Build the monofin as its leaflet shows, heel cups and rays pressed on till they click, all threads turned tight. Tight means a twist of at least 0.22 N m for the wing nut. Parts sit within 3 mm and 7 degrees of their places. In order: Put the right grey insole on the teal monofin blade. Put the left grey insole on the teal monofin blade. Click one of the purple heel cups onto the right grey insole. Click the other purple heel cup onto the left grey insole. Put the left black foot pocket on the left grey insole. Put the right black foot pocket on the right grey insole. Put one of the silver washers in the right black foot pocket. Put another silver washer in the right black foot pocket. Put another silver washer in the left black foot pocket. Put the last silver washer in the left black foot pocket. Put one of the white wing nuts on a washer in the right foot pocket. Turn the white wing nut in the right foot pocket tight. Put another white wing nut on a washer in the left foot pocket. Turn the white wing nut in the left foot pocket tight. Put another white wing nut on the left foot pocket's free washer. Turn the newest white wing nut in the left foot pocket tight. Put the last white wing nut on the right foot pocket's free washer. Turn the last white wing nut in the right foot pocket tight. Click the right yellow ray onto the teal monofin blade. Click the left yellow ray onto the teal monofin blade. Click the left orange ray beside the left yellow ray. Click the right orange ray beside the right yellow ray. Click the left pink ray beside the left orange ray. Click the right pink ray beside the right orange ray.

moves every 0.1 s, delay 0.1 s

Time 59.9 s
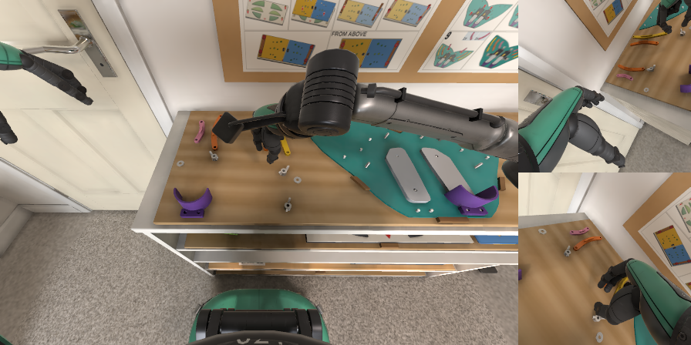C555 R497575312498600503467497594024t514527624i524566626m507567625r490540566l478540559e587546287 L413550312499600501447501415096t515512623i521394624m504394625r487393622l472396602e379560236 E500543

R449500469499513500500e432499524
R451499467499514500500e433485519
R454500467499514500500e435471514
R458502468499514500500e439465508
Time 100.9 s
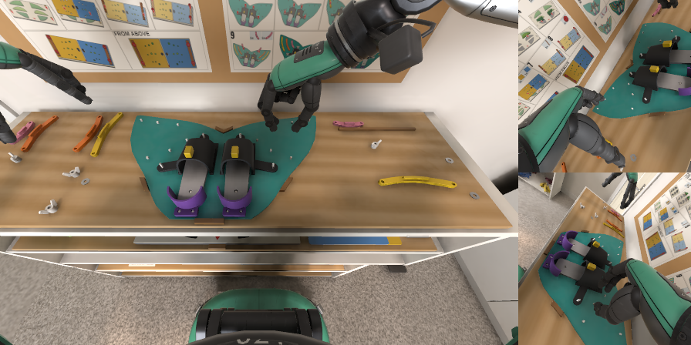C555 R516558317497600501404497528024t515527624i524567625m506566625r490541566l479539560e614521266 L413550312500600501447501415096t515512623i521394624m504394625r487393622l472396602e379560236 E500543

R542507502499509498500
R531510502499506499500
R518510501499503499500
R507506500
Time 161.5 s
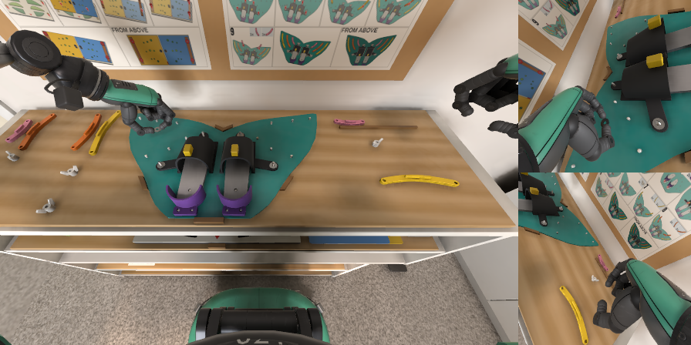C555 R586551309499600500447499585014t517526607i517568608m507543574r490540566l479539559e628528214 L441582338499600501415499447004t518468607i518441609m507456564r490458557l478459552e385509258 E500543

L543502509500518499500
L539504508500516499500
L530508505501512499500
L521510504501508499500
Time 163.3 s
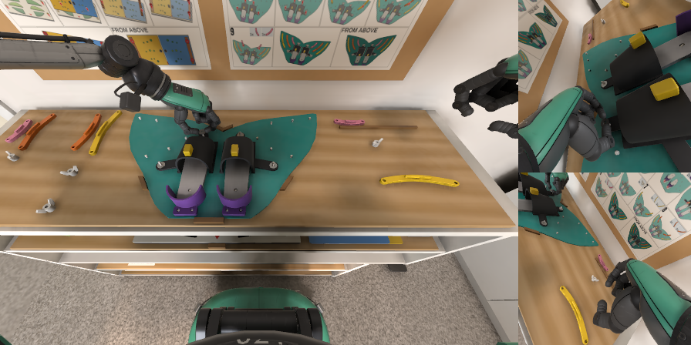C555 R586551309499600500447499585014t517526607i517568608m507543574r490540566l479539559e628528213 L462589342500600502404501473005t518468607i518441609m507456564r490458557l478459552e394513272 E500543

L500506500
L500505500
L500505500
L500505500
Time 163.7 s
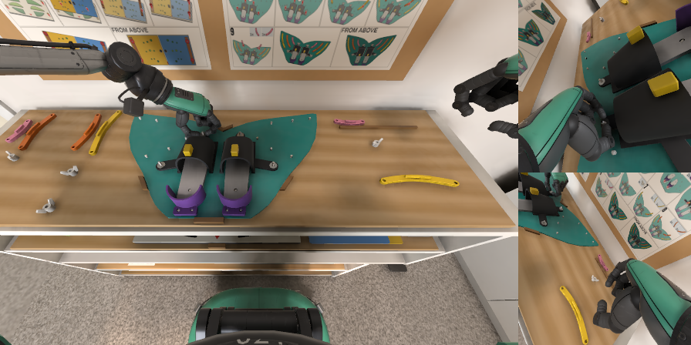C555 R586551309499600500447499585014t517526607i517568608m507543574r490540566l479539559e628528213 L462591342500600502404501473004t518468607i518441609m507456564r490458557l478459552e395514273 E500543

L500504499
L500500500
hold
L500500500
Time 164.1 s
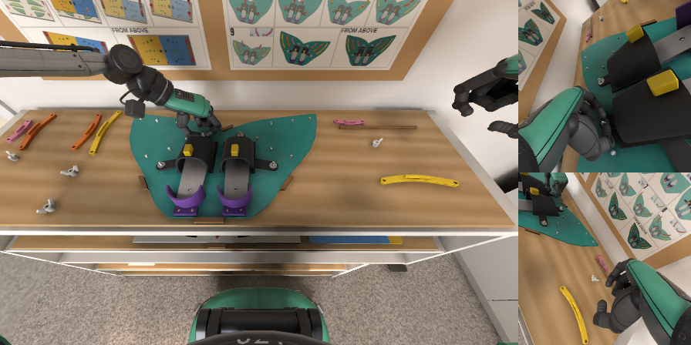C555 R586551309499600500447499585014t517526607i517568608m507543574r490540566l479539559e628528214 L462591342500600502404501473005t518468607i518441609m507456564r490458557l478459552e395514273 E500543

hold
hold
hold
Lt499497499i501504498
Lt500499499i500501499
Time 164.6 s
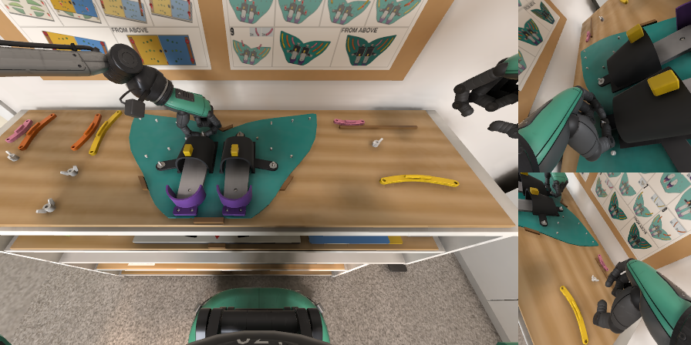C555 R586551309499600500447499585014t517526607i517568608m507543574r490540566l479539559e628528214 L462591342500600502404501473005t518468607i518441609m507456564r490458557l478459552e395514273 E500543

Lt500501500i500499500
Lt501502500i500498500
Lt500503500i500498500
Lt500503500i499497500
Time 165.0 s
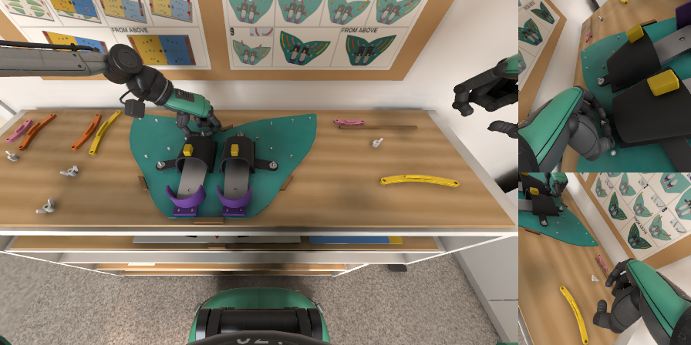C555 R586551309499600500447499585014t517526607i517568608m507543574r490540566l479539559e628528214 L462592342500600502404501473006t518469607i518440608m507456564r490458557l478459552e395514273 E500543

Lt499506501i498491500m500500502r500501502l500501501
Lt500504500i499491500m500501505r500501504l500500503
Lt499502499i499493499m500500506l501502505
Li500499499m500500506l500501503
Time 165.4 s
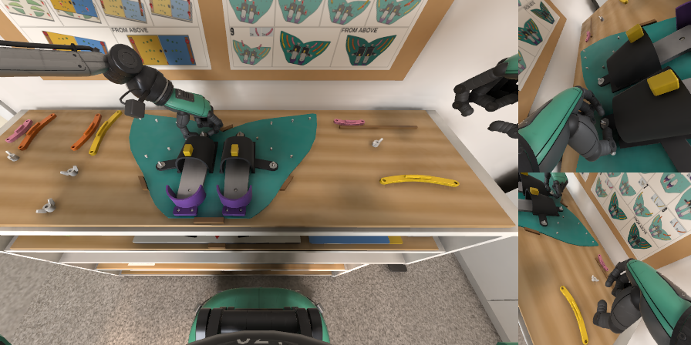C555 R586551309499600500447499585014t517526607i517568608m507543574r490540566l479539559e628528214 L462592342500600502404501473016t517475607i517432608m507456568r490459560l478459554e395514273 E500543

L500497499m500500505r500500502l500500503
L500491499i500502500r500500502l500500502
L499482499
L499471500r500500502l501500501
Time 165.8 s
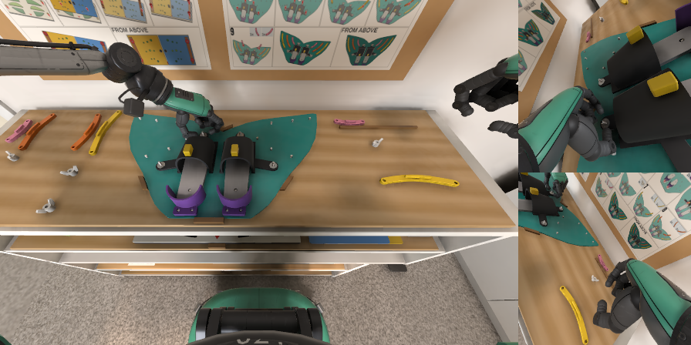C555 R586551309499600500447499585014t517526607i517568608m507543574r490540566l479539559e628528213 L462589342500600502404501473015t517474606i517432608m507456573r490459563l478460558e394513272 E500543

L499461499m500500501r500500502l501500501
L498451498
L496445496500499500500r500500502
L492443494500496500500l500501501
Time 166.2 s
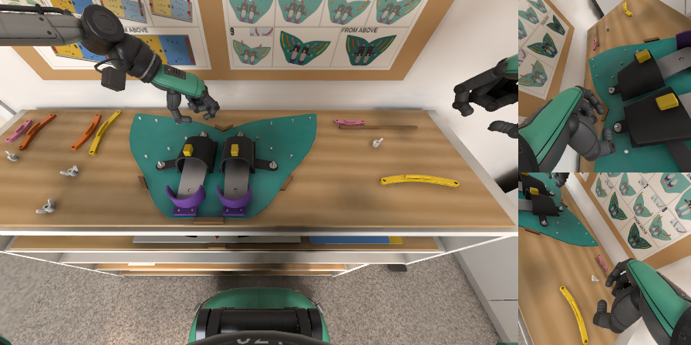C555 R586551309499600500447499585014t517526607i517568608m507543574r490540566l479539559e628528213 L461573341500600502404501473014t517474606i517432608m507456574r490459565l479460559e393506268 E500543

L488445491499492500500r500501501
L480449487499486500500
L472456482499483500500
L463470475500481500500
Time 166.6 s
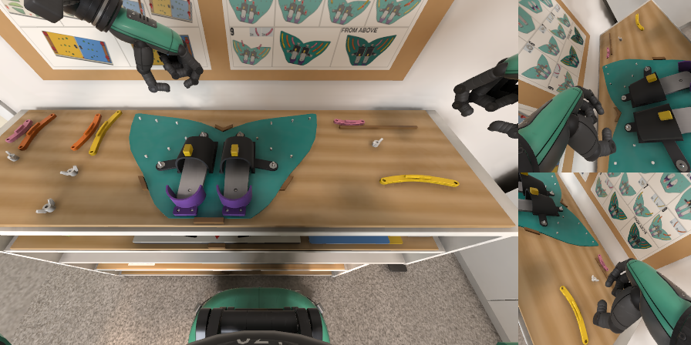C555 R586551309498600500447499585014t517526607i517568608m507543574r490540566l479539559e628528213 L455551337500600502409501460014t517474606i517432608m507456574r490460566l478461560e387500256 E500543

L456485470500481500500
L452495468499481500500
L451500468499482500500
L451501468499482501500
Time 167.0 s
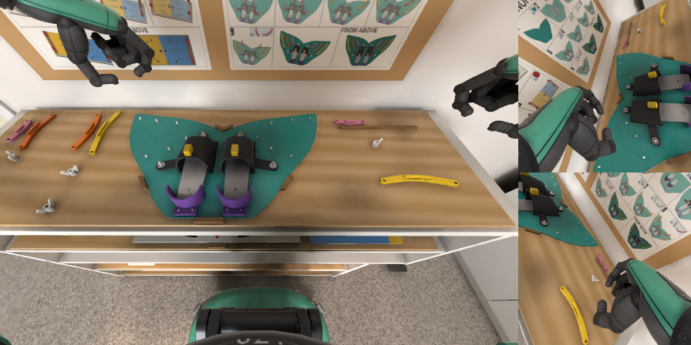C555 R586551309498600500447499585014t517526607i517568608m507543574r490540566l479539559e628528214 L437545325501600502422502437014t517474606i517432608m507456574r490460566l478461560e375512236 E500543

L453502469499482501500
L455503471499483501500
L459506474499484501500
L469510480498489501500
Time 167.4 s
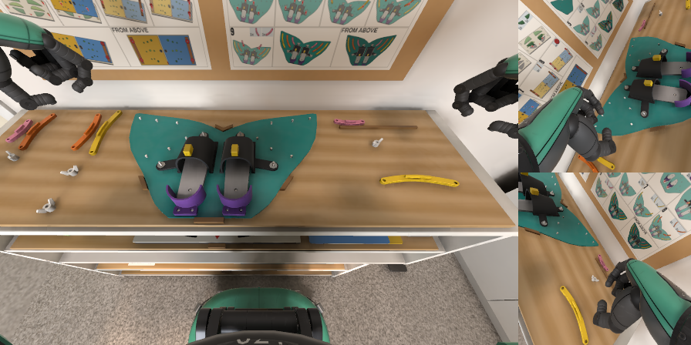C555 R586551309498600500447499585014t517526607i517568608m507543574r490540566l479539559e628528214 L419546313501600503440503420014t517474606i517432608m507456574r490460566l478461560e372540225 E500543

L480512486498494501500
L490509493499497501500
L496504497
hold
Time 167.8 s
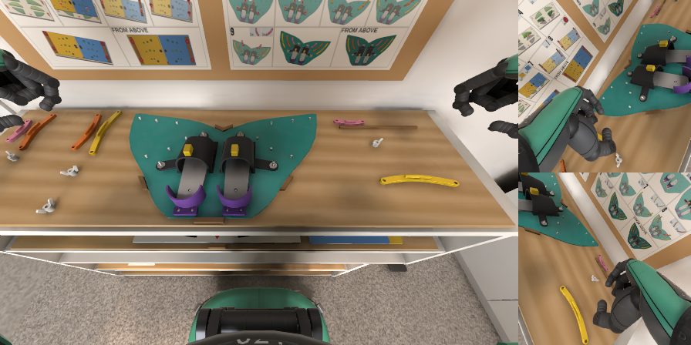C555 R586551309499600500447499585014t517526607i517568608m507543574r490540566l479539559e628528214 L412550308500600502448502415014t517474606i517432608m507456574r490460566l478461560e374549222 E500543

hold
hold
Rt501497505i499504507
Rt501486514i498516515
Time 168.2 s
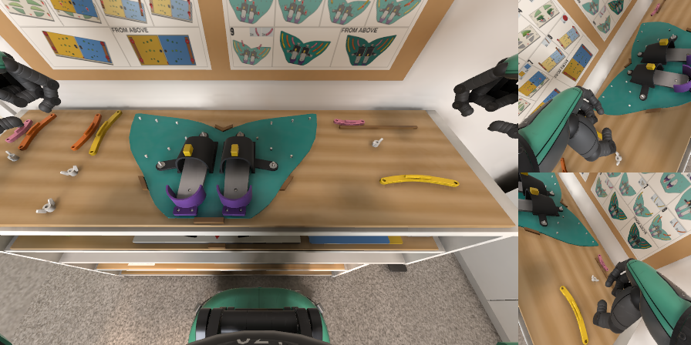C555 R586551309499600500447499585015t517526608i517569609m507543574r490540566l479539559e628528214 L411550308500600502448501415014t517474606i517432608m507456574r490460566l478461560e374548222 E500543

Rt501473517i498530516
Rt498467511i499529509
Rt499475504
Rt498487499i501509498
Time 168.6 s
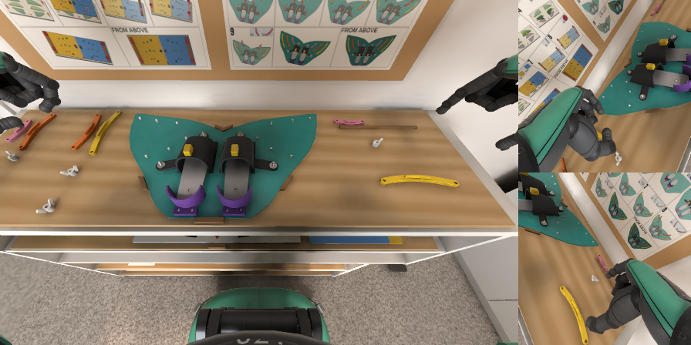C555 R586551309499600500447499585065t517493624i515602625m507543574r490540566l479539559e628528214 L411550308500600502448501415014t517474606i517432608m507456574r490460566l478461560e374548222 E500543

Rt498495499
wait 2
Lt501500501i500499502
Lt501506509i498491511
Lt501519517i498477517
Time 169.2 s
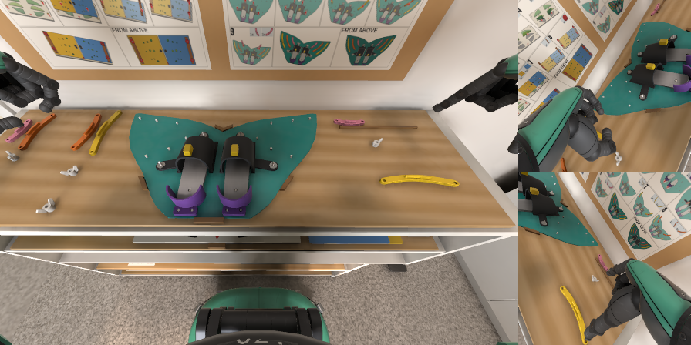C555 R586551309499600500447499585071t515488623i515604624m507543574r490540566l479539559e628528214 L411550308500600502448501415015t517474607i517432609m507456574r490460566l478461560e374548222 E500543

Lt499531516i498469514
Lt500531508i500475505
Lt499520501i501485499
Lt498510498
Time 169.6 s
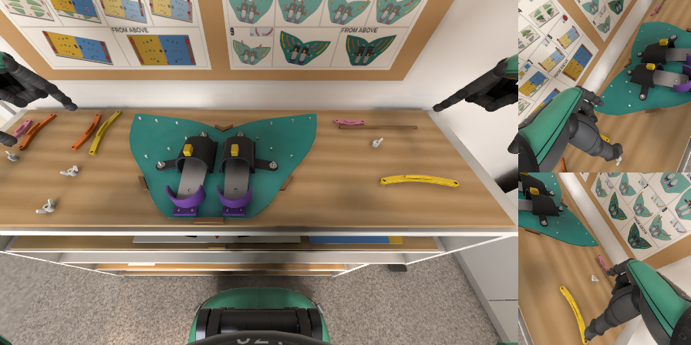C555 R586551309499600500447499585071t515488623i515604624m507543574r490540566l479539559e628528214 L411550308500600502448501415064t517506624i515399625m507456574r490460566l478461560e374548222 E500543

hold
hold
R499502503500499500500t500503501i500499500 Lt499496501i499501500
R497505506500498500500t500508501i499493501 Lt500488502i500507502
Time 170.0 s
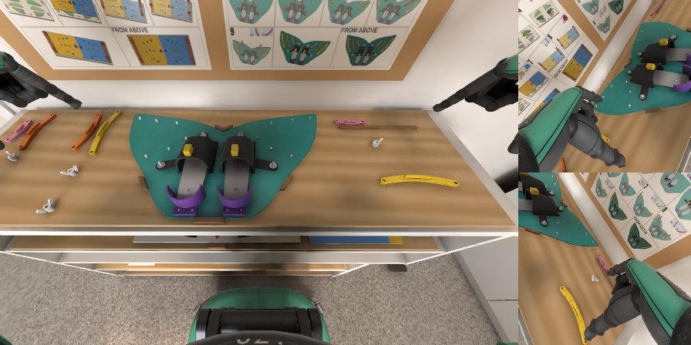C555 R586551309499600500447499585071t515488623i515604624m507543574r490540566l479539559e628528214 L411550308500600502448501415072t515512623i515395624m507456574r490460566l478461560e374548222 E500543

R496508511500497500500t500513501i499489501 Lt500483501i500511501
R495509513500496500500t500512501i500491500 Lt500485501i500514501
R495510514500495500500t500511500 Lt500489500i500512500
R495510514500495500500t500512500i500494499 Lt500488500i500511500
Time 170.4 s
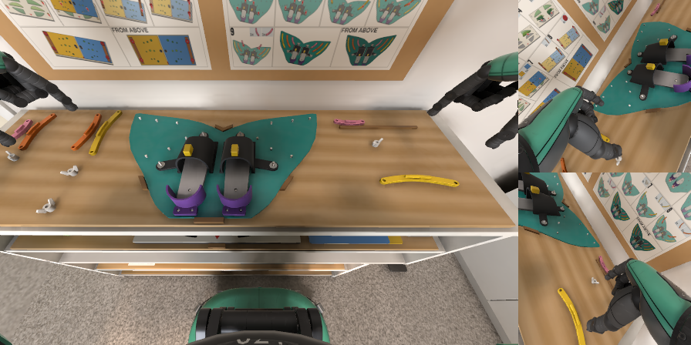C555 R585554313498600500443499582051t515501625i515591626m507543574r490540566l479539559e629528219 L411550308500600502448501415048t515495624i515409626m507456574r490460566l478461560e374548222 E500543

R494510514501495500500t500511500i500491500 Lt500487500i500511500
R494510514501496500500t500511500i500490500 Lt500488500i500511500
R494510514501496499500t500510500i500489500 Lt500490500i500512500
R495510514500496499500t500509500i500489500 Lt500492500i500512500
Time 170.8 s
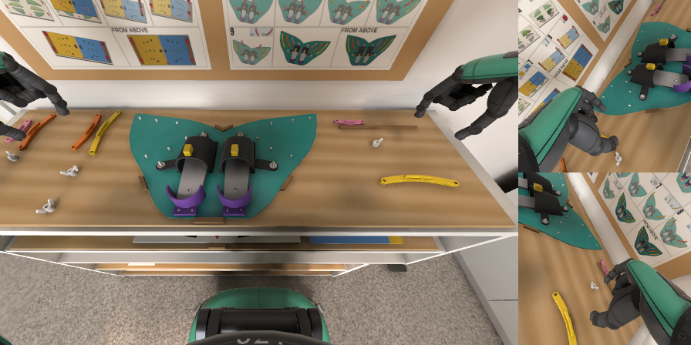C555 R582559319499600500438499578033t515514625i515581626m507543574r490540566l479539559e629528226 L411550308500600502448501415027t515481625i515422626m507456574r490460566l478461560e374548222 E500543

R495510514500495500500t500509500i500488500 Lt500492500i500512500
R495511514500495500500t500507500i500494500 Lt500500499i500503499
R494511514501495500500t500503500i500495500 Lt501494498i501507498m500500497r500499498l501499498
R494511513501496500500i500496499 Lt500497500i500502500m499500500r500499500l501500500
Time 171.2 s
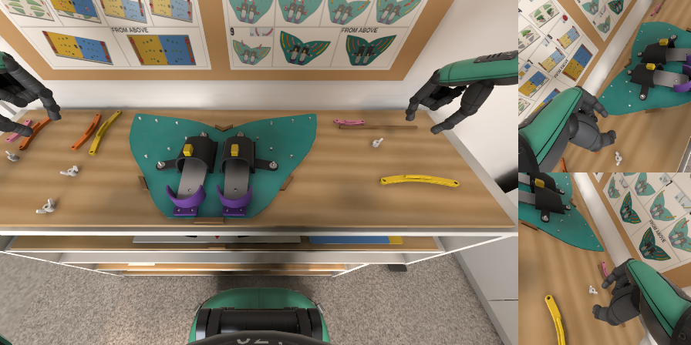C555 R580563325499600500433500574017t515524625i515570626m507543574r490540566l479539559e628529232 L411550308500600502448501415015t515475624i515433625m507456574r490460566l478461560e374548222 E500543

R495512512500496500500t500501500i500498500 Lt500498500i500503500
R495513511500496500500 Lt500497499i500504499m500500498r500500498l500500499
R496514511500496500500i500501500 Lt499500500i499500500m500500501r500501501l500500501
R496514511501495500500 Lt500499500i500501500m500500501r500501500l500500501
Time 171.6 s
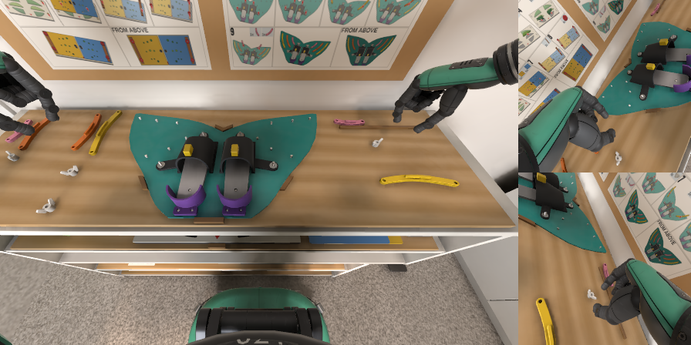C555 R578568330499600500428499570016t515525625i515568626m507543574r490540566l479539559e627530238 L411550308500600502448501415009t516471623i516438624m506456572r490459565l479461559e374548222 E500543

R496515509501495500500 Lt500496500i500503500m500500499r500500499l500500499
R497516508501496500500 Li501505499m500500497r500500497l501500497
R497516507500497500500 Lt500501500i500499500m500500501r500500501l501500500
R498517506500498500500 Lt499503501i499496501l500500502
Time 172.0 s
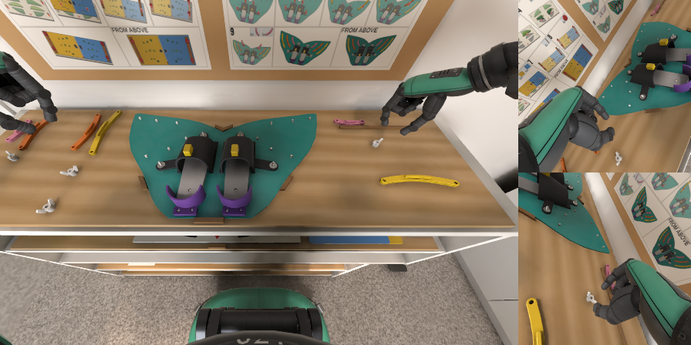C555 R576575334499600501424499565015t515525625i515568625m507543574r490540566l479539559e626532242 L411550308500600502448501415004t516468623i516440624m506457571r490460563l479461557e374548222 E500543

R498516504 Lm500500502r500500502l500500502
R499515502 Lt500501501m500500501
R500512501
R500509501
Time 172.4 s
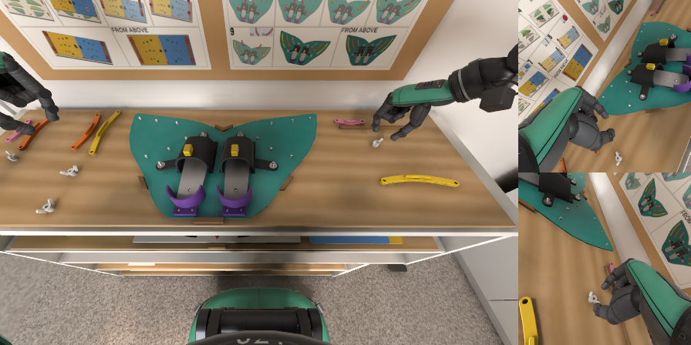C555 R576581335499600500423499564015t515525625i515568625m507543574r490540566l479539559e626533243 L411550308500600502448501415010t515471624i515436625m506457574r490460566l479461560e374548222 E500543

R500505500
hold
hold
hold
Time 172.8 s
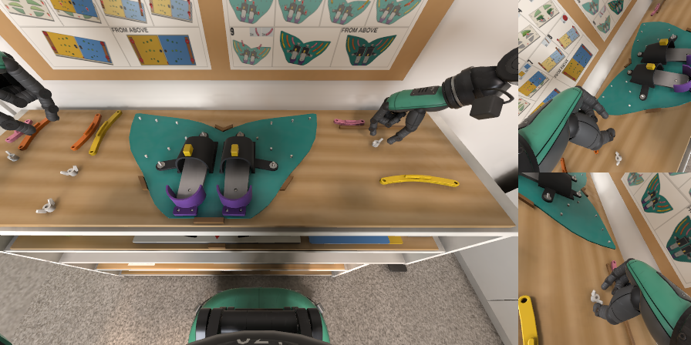C555 R576583336499600501423499564015t515525625i515568625m507543574r490540566l479539559e626534243 L411550308500600502448501415009t515471625i515436625m506457574r490460566l479461560e374548222 E500543

R500503500
R500507501500501499500
R499511501
R499512500
R500510499
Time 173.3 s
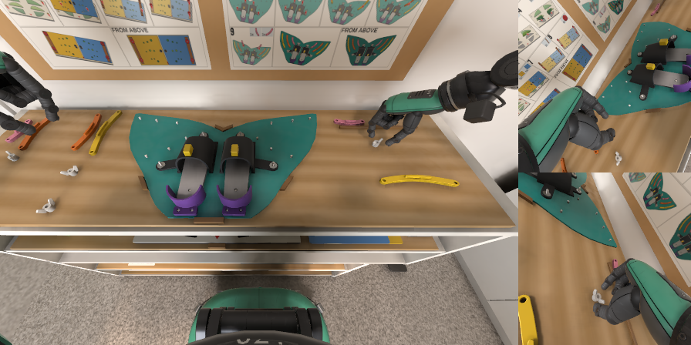C555 R575586336500600500424500565015t515525625i515568625m507543574r490540566l479539559e626534244 L411550308500600502448501415009t515471625i515436625m506457574r490460566l479461560e374548222 E500543

R500506500
R500502500
hold
Rt500504500i500497500
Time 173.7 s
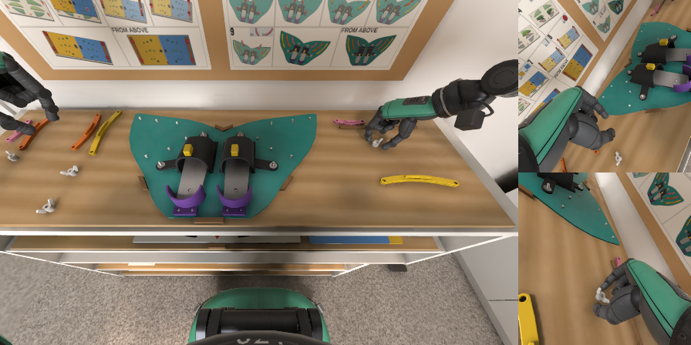C555 R575589336500600501424499565015t515525625i515568625m507543574r490540566l479539559e626535244 L411550308500600502448501415009t515471625i515436625m506457574r490460566l479461560e374548222 E500543

Rt500506500i500495500
Rt500506500
Rt500506500i500495500
Rt500505500i500495500
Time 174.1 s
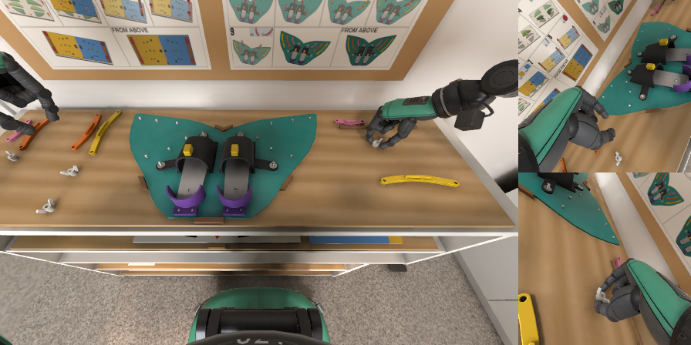C555 R575589336500600501424499565007t515531625i515563625m507543574r490540566l479539559e626535244 L411550308500600502448501415009t515471625i515436625m506457574r490460566l479461560e374548222 E500543

Rt500505500i501495500
Rt500506500i501495500
Rt500503499i500497499
Rt501507497i501493497m500500498r500501499l500500499
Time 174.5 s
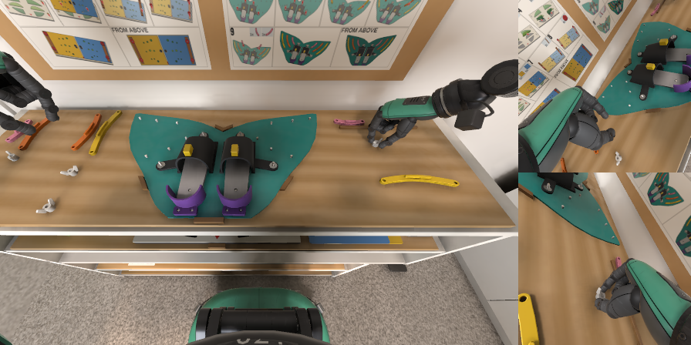C555 R575589336500600501424499565002t515534625i516560626m507543574r490540566l479539559e626535244 L411550308500600502448501415009t515471625i515436625m506457574r490460566l479461560e374548222 E500543

Rt501511496i502489496m500500497r500500497l501500497
Rt501512496i502489496
R500500500m500500497r500500497
Rm500500497r500500497l501500498
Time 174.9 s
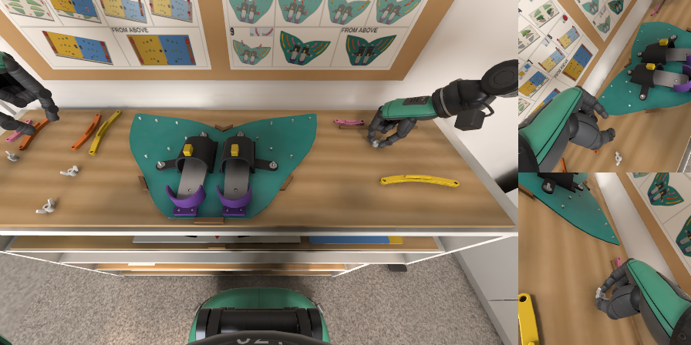C555 R576589336500600501424499565001t515535624i516559625m507543570r490540562l479539556e626535244 L411550308500600502448501415009t515471625i515436625m506457574r490460566l479461560e374548222 E500543

Rm500500497l500500498
Rm500500497r500500497l500500498
Rm500500497r500500497l500500498
hold
Rm500500497r500501497l500501498 L502500502500501500500
L504501504500502499500
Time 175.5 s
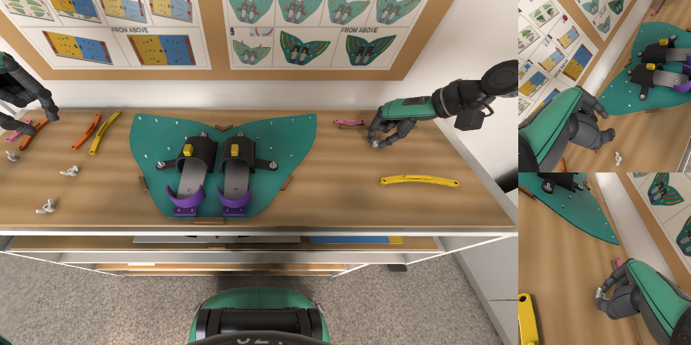C555 R575589336500600501424499565001t515535624i516559625m507544566r490540558l479540553e626535244 L412550308500600502447501415009t515471625i515436625m506457574r490460566l479461560e374548223 E500543

L506501505500503499500e500499506
Rm500501498r500501499l500501499 L508501507500504499500e500500508
L509501508500505499500e500499510
L511502510500505498500e500498510
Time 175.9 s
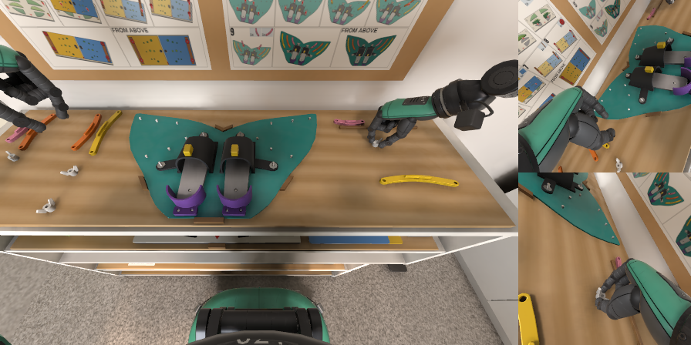C555 R575589336500600501424499565002t515535624i516559625m507544564r490541557l478541551e626535244 L415550311501600501443502418009t515471625i515436625m506457574r490460566l479461560e374547226 E500543

Rt502511496m500501499r499502499l500501499 L512503511500505498500e500498511
L513503511501506498500e501497513
L513503512501506499500e500497512
L512503512500506499500e501496514
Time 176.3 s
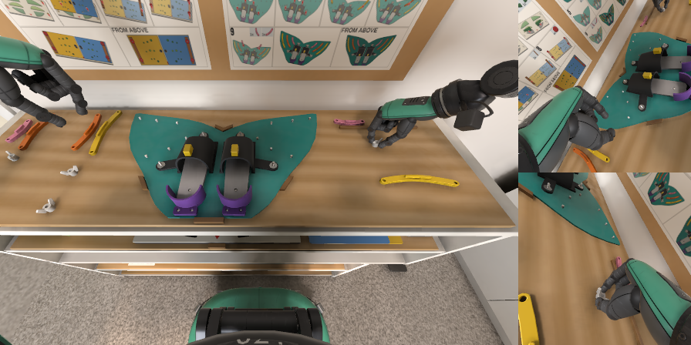C555 R575589336500600501424499565002t516535624i516559625m507545563r490543556l478542551e626535244 L420551315504600501436503423009t515471625i515436625m506457574r490460566l479461560e374545230 E500543

L511503513500506499500e501493514
L510504513500505499500
L508505512501505500500e500491509
L505505512501504501500e500490508
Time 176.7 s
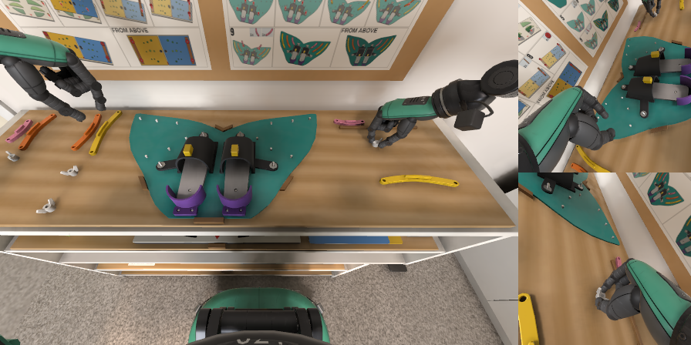C555 R575589336500600501424499565002t516535624i516559625m507545563r490543556l478542551e626535244 L424553321504600501431503428009t515471625i515436625m506457574r490460566l479461560e374542235 E500543

L503504512500503501500e500490508
L501504511500502501500e500487507
L498505510e499489502
L495505509501501501500e499488501
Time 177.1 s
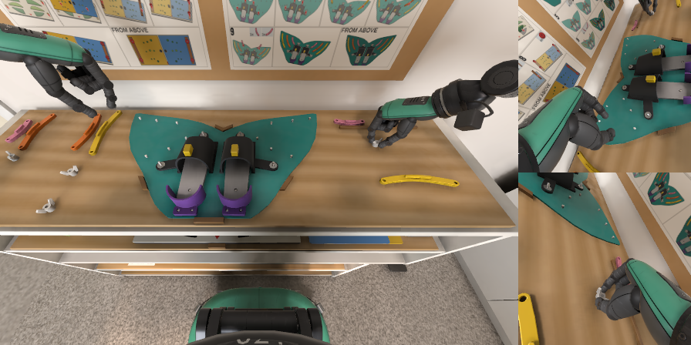C555 R575589336500600501424499565002t516535624i516559625m507545563r490543556l478542551e626535244 L424555325502600501428502431009t515471625i515436625m506457574r490460566l479461560e374538238 E500543

L493505508e499490500
L492505508500500501500e499490500
L492505507500499501500e499491499
L492504506e499493498
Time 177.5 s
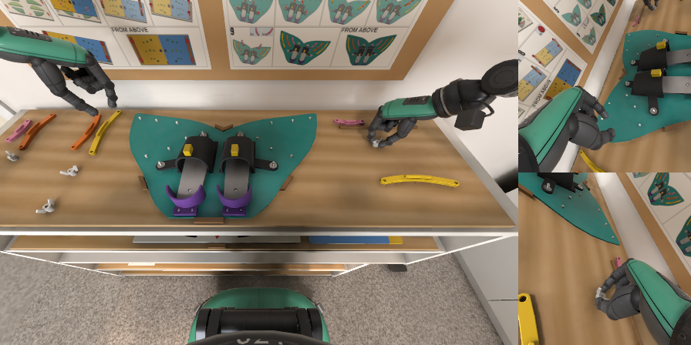C555 R575589336500600501424499565002t516535624i516559625m507545563r490543556l478542551e626535244 L421557328501600501428501431009t515471625i515436625m506457574r490460566l479461560e373534239 E500543

L492503505500499501500e499494498
L492503504500498501500e499494498
L493503503
L494502502501499500500
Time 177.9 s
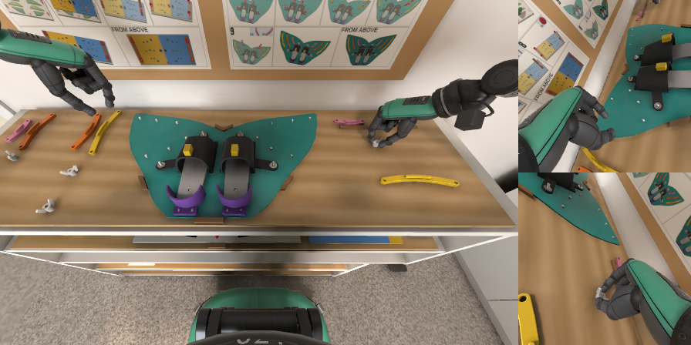C555 R575589336500600501424499565002t516535624i516559625m507545563r490543556l478542551e626535244 L418559330500600500429500429009t515471625i515436625m506457574r490460566l479461560e373531238 E500543

L496501501
L498500500
hold
hold
hold
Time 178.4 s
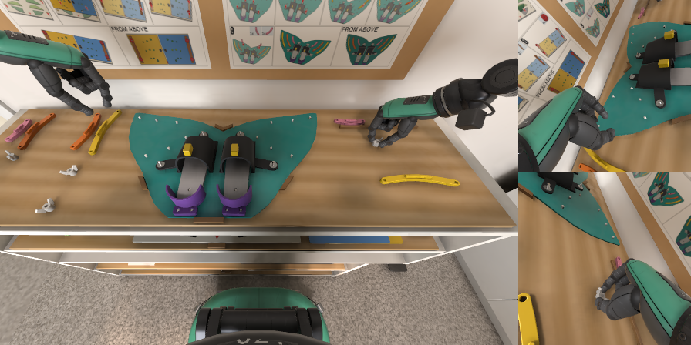C555 R576588336500600501424499565002t516535624i516559625m507545563r490543556l478542551e626535244 L417559331500600501429501429009t515471625i515436625m506457574r490460566l479461560e373531238 E500543

R500494500 L501506508
R499487499 L500513518
R492479498e500492501 L500523527
R483476496e500492501 L500530531
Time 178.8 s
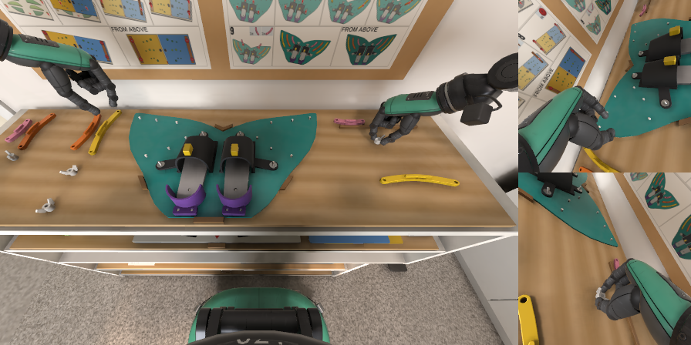C555 R574584335500600501424499565002t516535624i516559625m507545563r490543556l478542551e626533243 L417564337500600501429501429009t515471625i515436625m506457574r490460566l479461560e375534243 E500543

R469478492 L500537527
R457486488 L500541519
R450492486 L500536510
R448496486500501501500 L500526504
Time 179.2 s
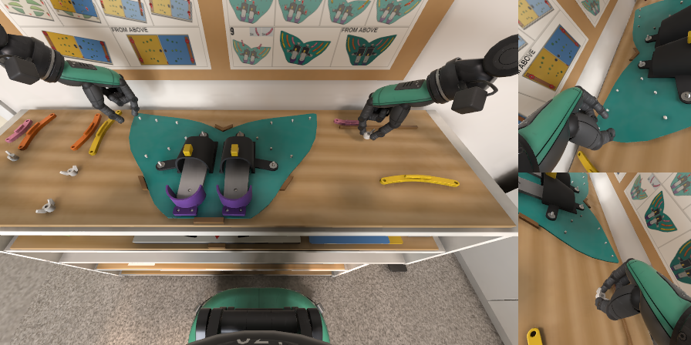C555 R559578331500600501424500565002t516535624i516559625m507545563r490543556l478542551e625532246 L417579345500600501429501429009t515471625i515436625m506457574r490460566l479461560e377539249 E500543

R448499486 L500513501
R449499485
R449499485
R449499486e487500527
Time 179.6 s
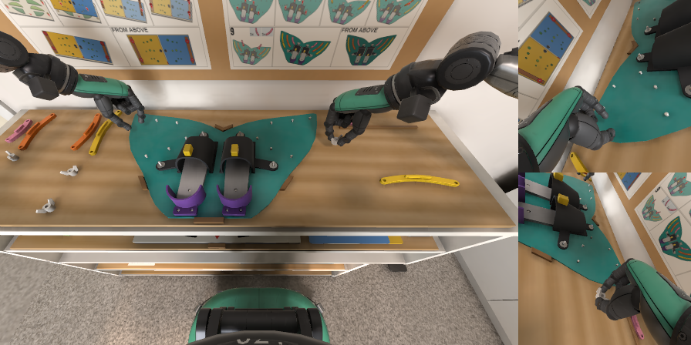C555 R538577325499600500424499565002t516535624i516559625m507545563r490543556l478542551e621534255 L417583346500600501429501429009t515471625i515436625m506457574r490460566l479461560e377540249 E500543

R448500486500501500500e483499530 L500500500499500500500e500496501
R449500486
R452502486500501501500
R457505488 L500500499
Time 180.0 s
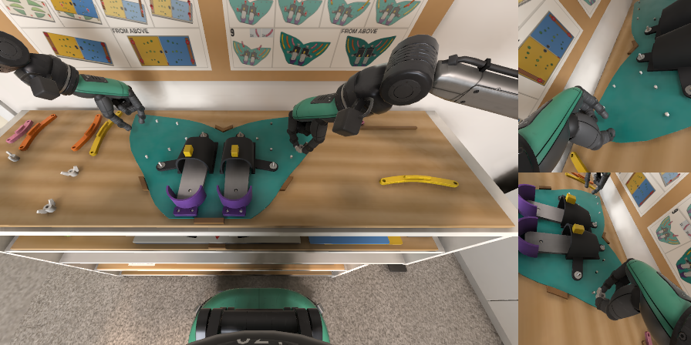C555 R517578319499600500425499566002t516535624i516559625m507545563r490543556l478542551e614535267 L417583346500600500429500429009t515471625i515436625m506457574r490460566l479461560e378539250 E500543

R467508491
R477510494
R489507497
hold
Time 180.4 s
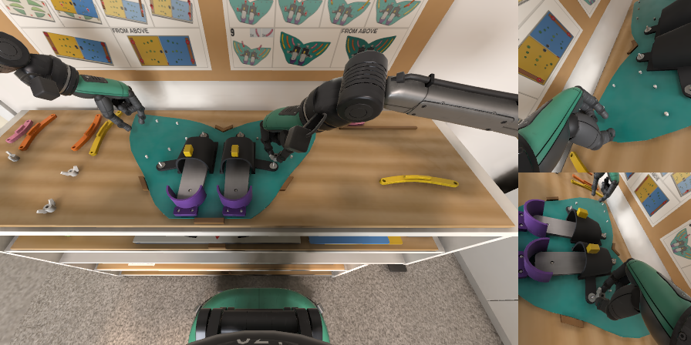C555 R507582316499600500425499566002t516535624i516559625m507545563r490543556l478542551e608537274 L417583346500600500429500429009t515471625i515436625m506457574r490460566l479461560e378539250 E500543

hold
hold
R500500499
R500501499
R500503499
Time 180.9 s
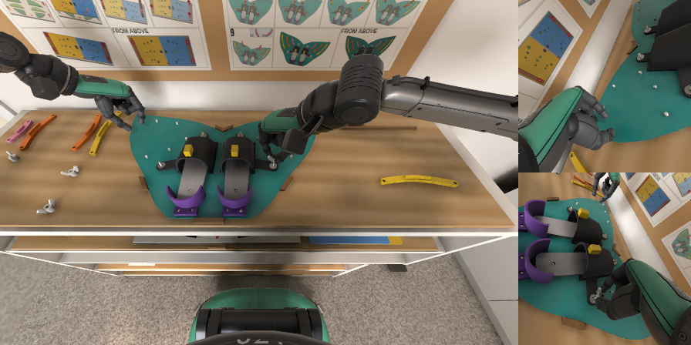C555 R507582316499600500425499566002t516535624i516559625m507545563r490543556l478542551e608537274 L417583346500600500429500429009t515471625i515436625m506457574r490460566l479461560e377539250 E500543

R500505500
R500505500
R500505500
R500506499
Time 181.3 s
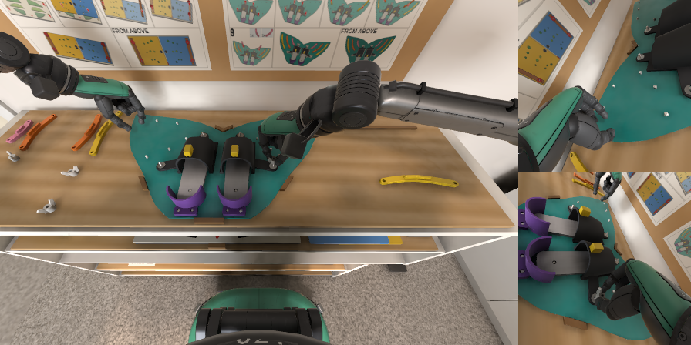C555 R507584316499600500425499566002t516535624i516559625m507545563r490543556l478542551e608538274 L417583346500600500429500429009t515471625i515436625m506457574r490460566l479461560e377539250 E500543

R500506499e499498501
R500506499e499499501
R500505500
R500504499
